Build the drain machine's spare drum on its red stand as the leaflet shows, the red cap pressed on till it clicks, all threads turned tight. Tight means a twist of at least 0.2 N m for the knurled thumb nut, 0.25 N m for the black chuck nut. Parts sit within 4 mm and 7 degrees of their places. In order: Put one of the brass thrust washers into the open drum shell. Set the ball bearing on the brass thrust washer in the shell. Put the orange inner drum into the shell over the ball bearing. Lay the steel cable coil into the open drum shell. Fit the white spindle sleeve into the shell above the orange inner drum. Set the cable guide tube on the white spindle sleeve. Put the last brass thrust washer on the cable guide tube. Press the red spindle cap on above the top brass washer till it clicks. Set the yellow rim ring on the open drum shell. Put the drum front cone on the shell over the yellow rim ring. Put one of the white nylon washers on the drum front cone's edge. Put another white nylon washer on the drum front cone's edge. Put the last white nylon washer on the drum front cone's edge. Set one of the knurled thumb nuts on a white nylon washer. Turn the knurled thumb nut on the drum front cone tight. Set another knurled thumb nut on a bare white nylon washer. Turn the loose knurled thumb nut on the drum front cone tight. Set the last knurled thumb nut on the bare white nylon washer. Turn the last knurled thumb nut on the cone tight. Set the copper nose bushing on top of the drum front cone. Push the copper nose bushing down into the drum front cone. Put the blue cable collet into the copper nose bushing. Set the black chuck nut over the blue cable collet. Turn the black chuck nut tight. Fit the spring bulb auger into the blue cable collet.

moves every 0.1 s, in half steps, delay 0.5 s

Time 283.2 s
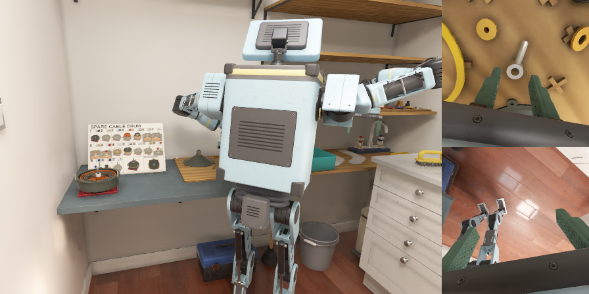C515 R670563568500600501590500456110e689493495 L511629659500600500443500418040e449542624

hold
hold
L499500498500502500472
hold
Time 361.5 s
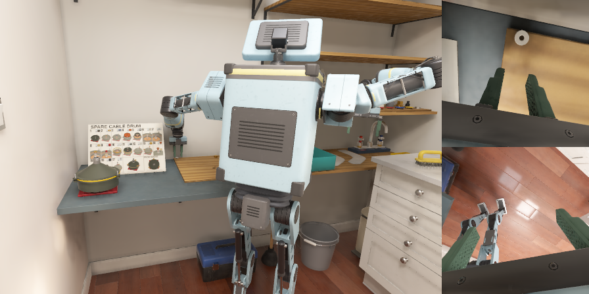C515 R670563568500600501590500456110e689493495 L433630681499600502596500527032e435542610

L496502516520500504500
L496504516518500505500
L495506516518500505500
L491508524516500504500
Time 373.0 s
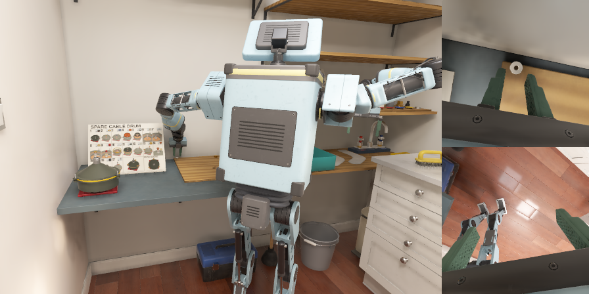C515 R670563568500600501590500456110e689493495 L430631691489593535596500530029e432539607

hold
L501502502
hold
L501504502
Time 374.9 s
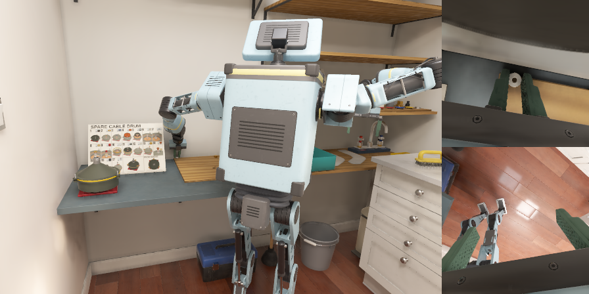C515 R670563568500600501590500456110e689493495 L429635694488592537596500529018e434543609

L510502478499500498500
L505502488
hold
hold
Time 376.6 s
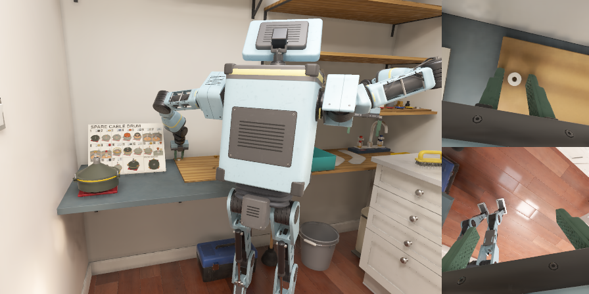C515 R670563568500600501590500456110e689493495 L434633682489594533596500529032e429535604

L499494498479500494500
L500492500481500493500
L501492502484500496500
L500494500489500497500
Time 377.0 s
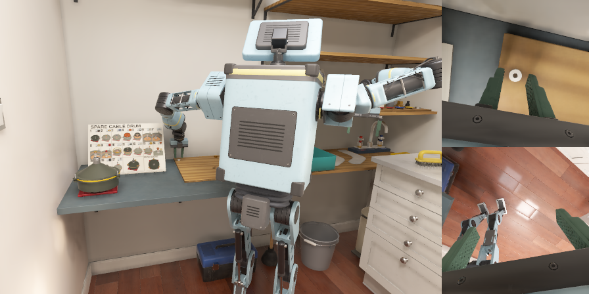C515 R670563568500600501590500456110e689493495 L434631682494598518596500529032e431537606

hold
hold
hold
L500516500501500502503
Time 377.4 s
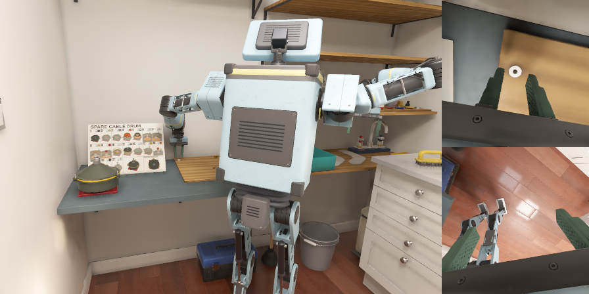C515 R670563568500600501590500456110e689493495 L435630682499600504596500529032e434541610

L500530500
L499532498500500500500
L498524499
L500514500
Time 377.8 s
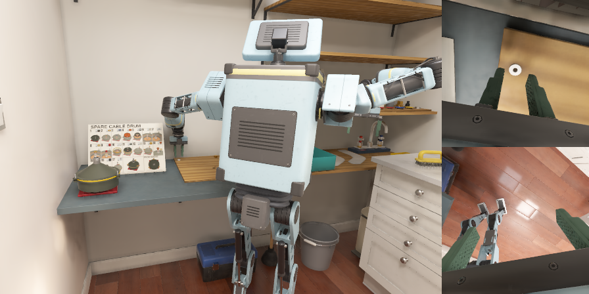C515 R670563568500600501590500456110e689493495 L435629682500600500596500529032e436543611

hold
hold
L500500500500500500479
hold
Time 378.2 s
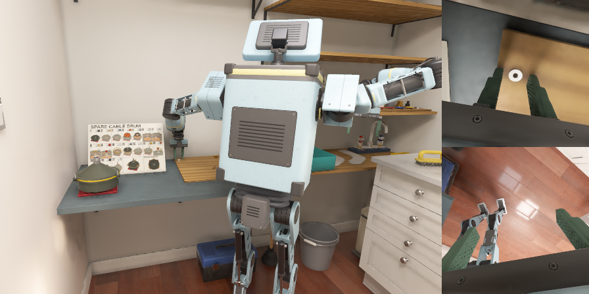C515 R670563568500600501590500456110e689493495 L434635681500600500596500529035e438545612

hold
hold
hold
hold
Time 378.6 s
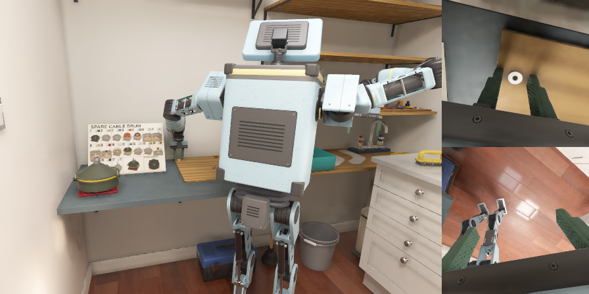C515 R670563568500600501590500456110e689493495 L435636681500600500596500529035e438546613

L499482498
L500464492
L503448474
L506442452500502500500
L509442428499504498500
L512452409499506498500
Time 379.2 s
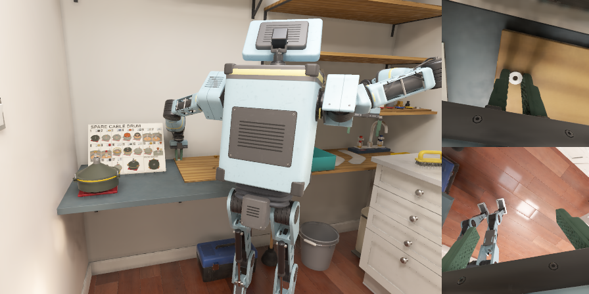C515 R670563568500600501590500456110e689493495 L435636681500600500596500529018e438546613

L515464397498506499500
L515472391498508499500e474420441
L513478392499508498500e479428439
L509482393499506498500
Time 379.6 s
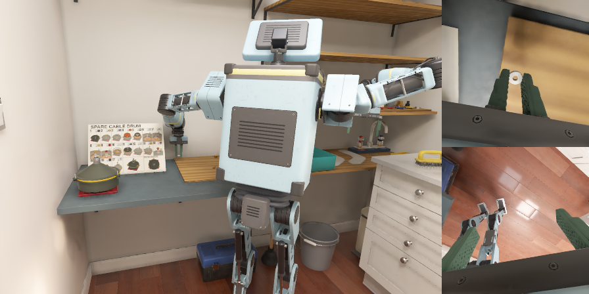C515 R670563568500600501590500456110e689493495 L435626676499600501596501528018e431537607

L495480395499506498500
L477480398498508499500
L451476417498508499500
L427476439499508498500
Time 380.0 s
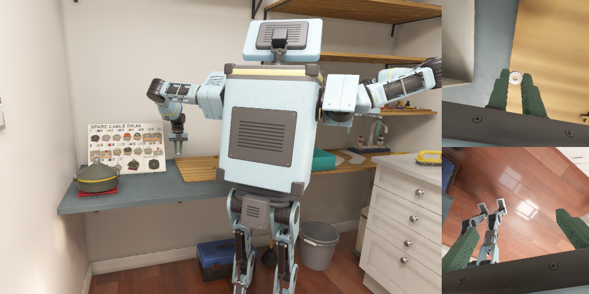C515 R670563568500600501590500456110e689493495 L438617656499600500597501523018e423519594

L407478468500508500500
L396480496500508500500
L394484516500508500500
L396486523501508502500
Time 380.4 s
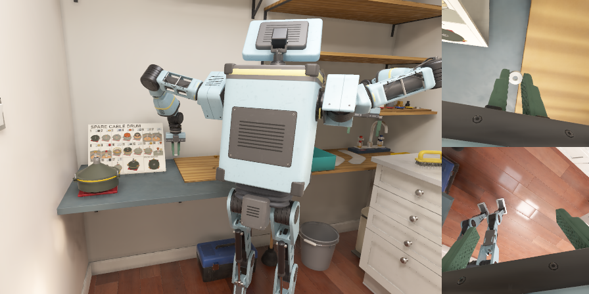C515 R670563568500600501590500456110e689493495 L437613633500600500598500518018e421503581

L397486527499508502500
L398484529499506502500
L410486526500504500500
L423490521501504502500
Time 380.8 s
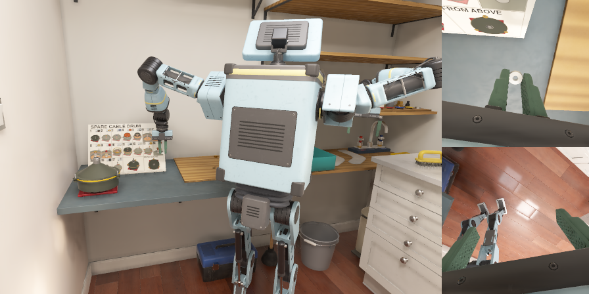C515 R670563568500600501590500456110e689493495 L418608625500600500599500512018e421497572

L446494514
L465496509
L483496505
hold
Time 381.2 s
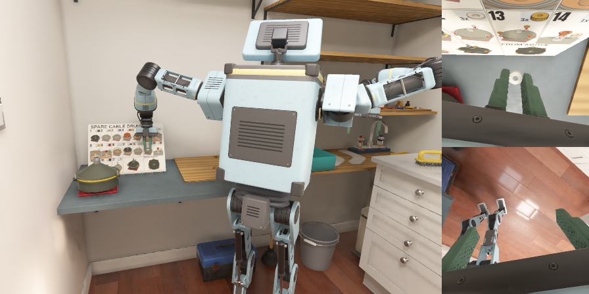C515 R670563568500600501590500456110e689493495 L396605631500600500600500507018e419504574

hold
hold
B500502504
B498508515
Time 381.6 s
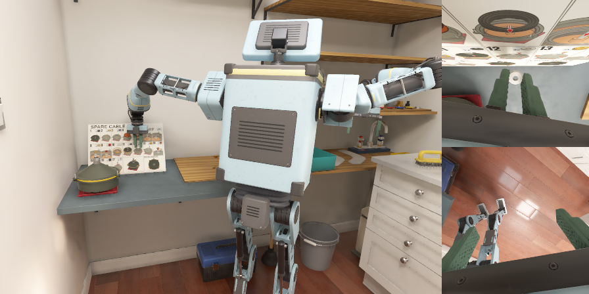C515 R670563568500600501590500456110e689493495 L383603634500600500600500505018e419510577

B496517531
L494504500 B494524545
B492528553
B492529554
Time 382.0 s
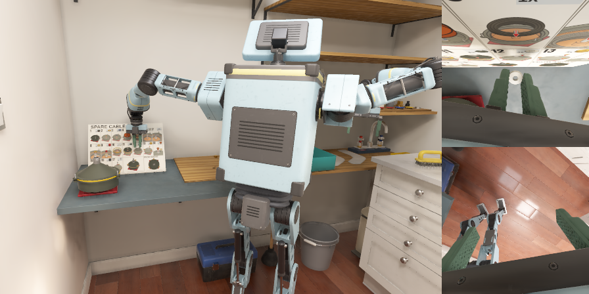C515 R670563568500600501590500456110e689493495 L383603634499600500600501505018e419510578

B493526549
B495520538
B497512523
L504498502500500500500
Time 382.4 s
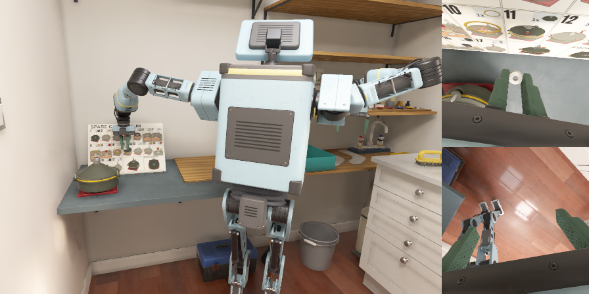C515 R658563581500600501594500466110e686493507 L365603617499600500599501516018e409510568

hold
L504496500
hold
hold
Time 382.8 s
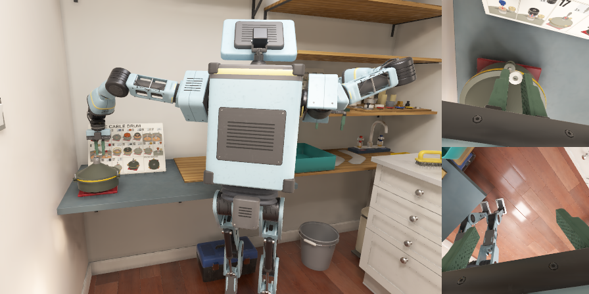C515 R639563596500600500598500479110e676493528 L344603593500600500596500529018e394510548

hold
hold
hold
L502510496
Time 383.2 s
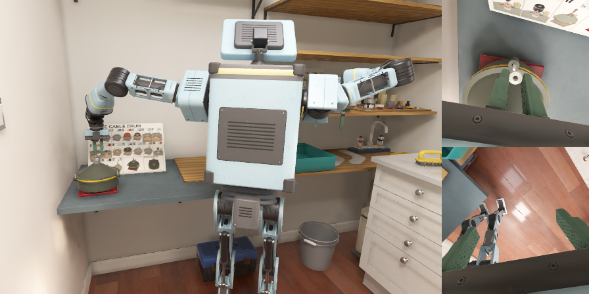C515 R639564596500600501598500479110e675493530 L345603592500600500596500529018e393510546

L504522494
L504532494
L504534494
L502530494
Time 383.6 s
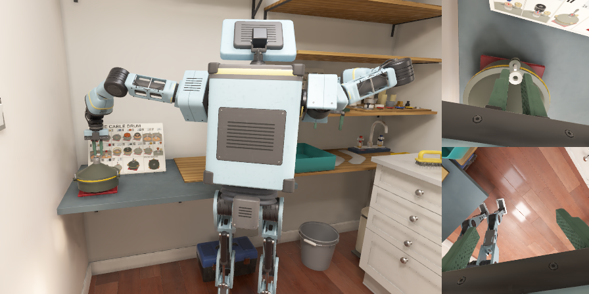C515 R639563596500600501598500479110e675493530 L344603592500600500596500529018e393510546

L500520498
L500510500
hold
hold
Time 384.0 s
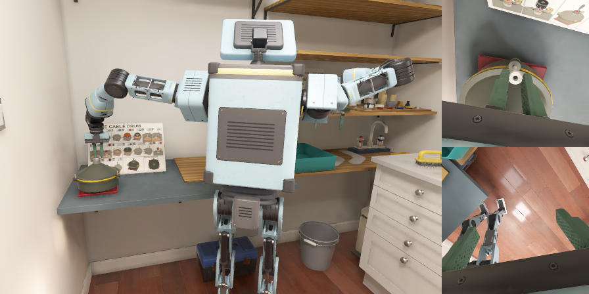C515 R639563596500600501598500479110e675493530 L345608591500600500596500529018e393511546

hold
hold
hold
L500504500
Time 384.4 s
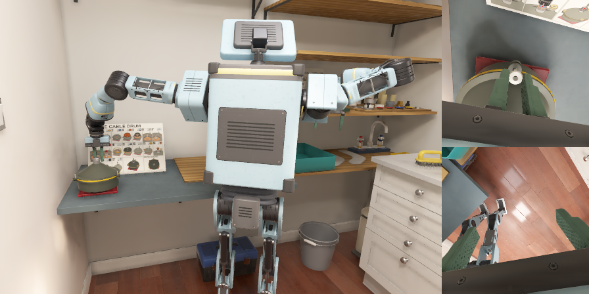C515 R639563596500600501598500479110e675493530 L345612590500600500596500529018e393513548

L500508500
L500510500
L500510500
L500512500
L500512500
L500510500
L500510500
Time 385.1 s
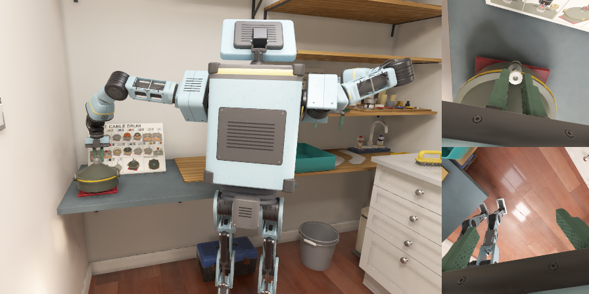C515 R639563596500600501598500479110e675493530 L345613590500600500596500529018e392514548

L500510500
L500512500
L500510500
hold
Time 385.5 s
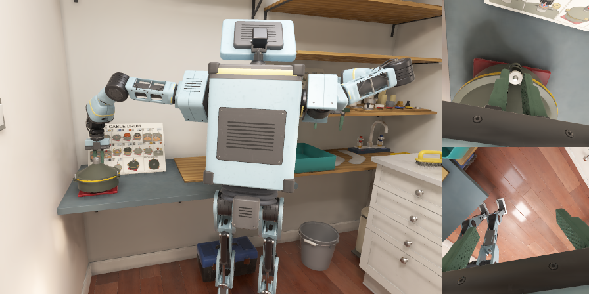C515 R639563596500600501598500479110e675493530 L345615590500600500596500529018e392515549

hold
L500500500
hold
hold
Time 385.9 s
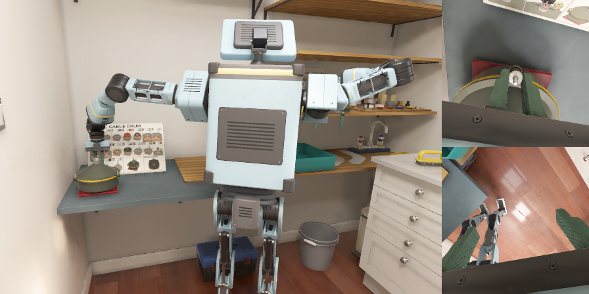C515 R639563596500600501598500479110e675493530 L345618590500600500596500529018e392516550

hold
L500500500500500500510
L500500500500500500509
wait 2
L500494500
L500478500
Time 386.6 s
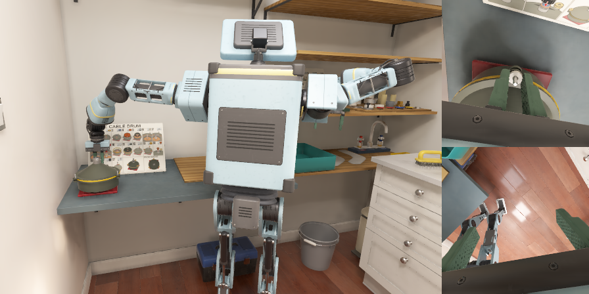C515 R639563596500600501598500479110e675493530 L345618590500600500596500529018e392516550

L508460502500500500507
L524444505
L547438509
L577450514500498500500
L597468519
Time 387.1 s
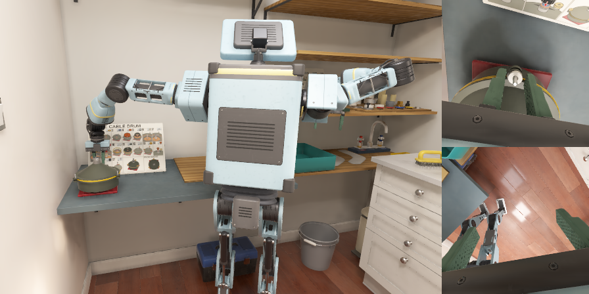C515 R639563596500600501598500479110e675493530 L345617590500600500596500529027e392516550

L605484520500498498500
L609494520500498498500
L609500520500498498500
L607502520
